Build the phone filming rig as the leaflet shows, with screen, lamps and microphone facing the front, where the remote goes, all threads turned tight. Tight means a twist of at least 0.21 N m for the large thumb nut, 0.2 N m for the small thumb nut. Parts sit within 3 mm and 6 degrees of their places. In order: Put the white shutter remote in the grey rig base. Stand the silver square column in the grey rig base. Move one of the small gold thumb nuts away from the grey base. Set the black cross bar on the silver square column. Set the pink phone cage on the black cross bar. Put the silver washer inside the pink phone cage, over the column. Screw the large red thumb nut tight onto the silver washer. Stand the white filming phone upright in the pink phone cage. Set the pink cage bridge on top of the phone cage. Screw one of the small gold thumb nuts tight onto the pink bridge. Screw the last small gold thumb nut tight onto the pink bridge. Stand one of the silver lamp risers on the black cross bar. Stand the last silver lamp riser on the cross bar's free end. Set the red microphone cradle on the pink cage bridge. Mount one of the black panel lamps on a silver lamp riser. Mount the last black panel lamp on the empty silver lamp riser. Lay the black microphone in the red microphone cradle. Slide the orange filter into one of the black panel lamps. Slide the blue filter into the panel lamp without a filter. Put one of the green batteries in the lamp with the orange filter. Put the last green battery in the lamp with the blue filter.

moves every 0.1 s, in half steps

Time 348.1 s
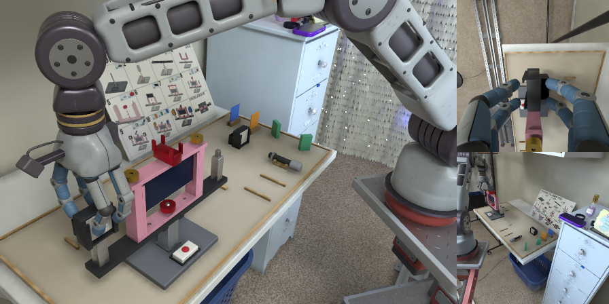C532 R451598359499600500418500557041t518471647i518529646m482529646r482471647e538517391

R505462512
R512450527
R520444548
R531440571
R539446589
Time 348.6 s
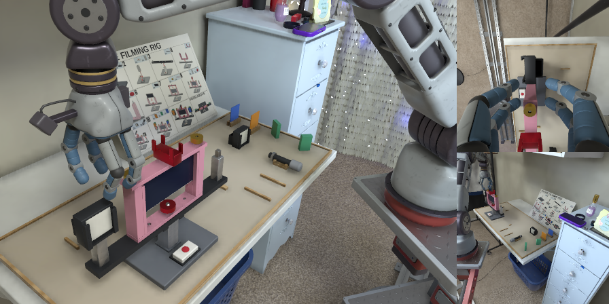C532 R455586368499600499418500557042t518471647i518529646m482529646r482471647e544508397

R546456602
R550468610
R551478614
R551488616
R551500616
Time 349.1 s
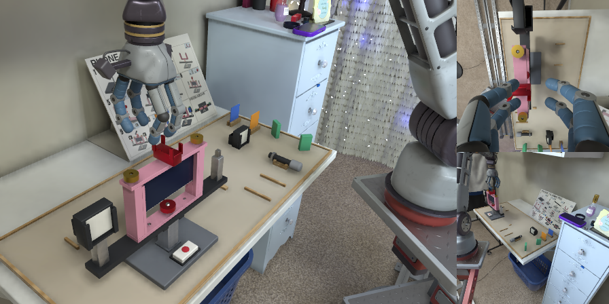C532 R467578395499600499418500557042t518471647i518529646m482529646r482471647e559494410

R549510616
R549520614
R549530612
R550540610
R548546608
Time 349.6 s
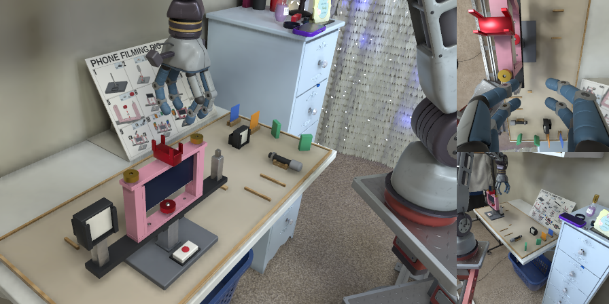C532 R480584424499600499418500557042t518471647i518529646m482529646r482471647e568488421

R548550606
R548554606502502500500
R548558606
R546558604
R546558604
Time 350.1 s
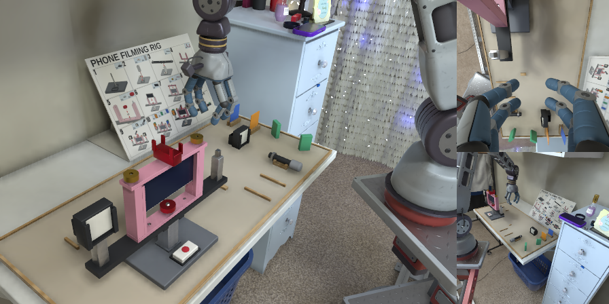C532 R492598451499600500418500557042t518471647i518529646m482529646r482471647e571487431

R546558604
R546558606
R546558604
R546558604
R546556604
